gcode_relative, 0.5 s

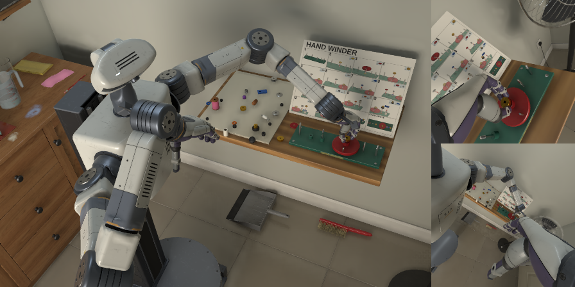R 299 -119 458, -1 0 -100, 18 98 0, 96, tips 15 -12 123, 21 106 124, 4 106 125, -13 107 122, -28 104 102. L 628 453 64, 0 0 -100, -58 -82 0, 18, tips 15 -28 124, 24 -61 126, 6 -62 125, -10 -43 56, -22 -42 51. Base. Camera 680 -744 1186, -32 64 -70, 93 36 -9

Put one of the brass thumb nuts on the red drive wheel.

T2 G91 G1 X0.1 Y0.1 Z-0.1 A0.0 B0.3 C-43.9 S2.8
T2 M100 (thumb) -0.6 -3.4 -1.1
T2 M100 (index) 0.0 1.2 -0.2
T2 M100 (middle) 0.1 2.2 -1.1
